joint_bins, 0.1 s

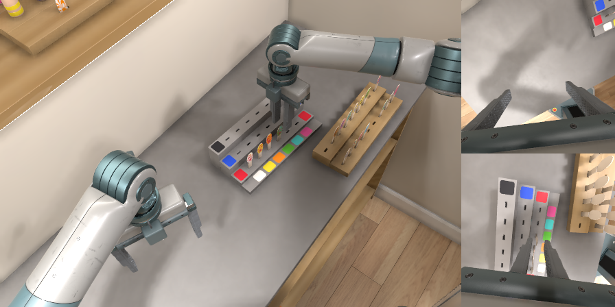R joints 59 16 -67 71 58 -92 -58, 685 -93 109, 0 0 -100, -96 -29 0, 28. L joints 46 56 -52 125 70 -102 59, 471 316 213, 0 0 -100, 0 -100 0, 128. Torso joints 846. Base. Camera 123 288 952, 53 -21 -82, -47 -88 -8

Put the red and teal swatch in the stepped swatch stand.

125 138 129 145 130 124 131 55 128 128 128 128 128 128 128 255 128 128 128 128
